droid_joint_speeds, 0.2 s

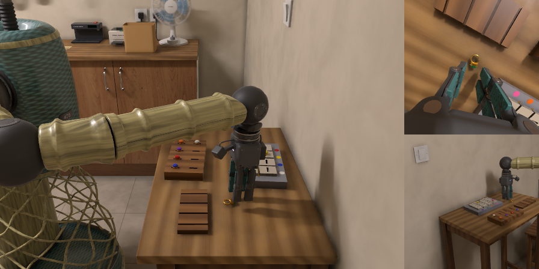R joints 98 34 84 86 98 91 22, 836 -129 41, -3 -2 -100, -50 87 0, 32. Torso joints 505. Camera 1008 -863 571, -32 84 -45, 94 35 0

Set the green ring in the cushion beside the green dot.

[-0.03, 0.01, -0.02, 0.00, -0.02, -0.04, 0.03, 0.72, 0.000]
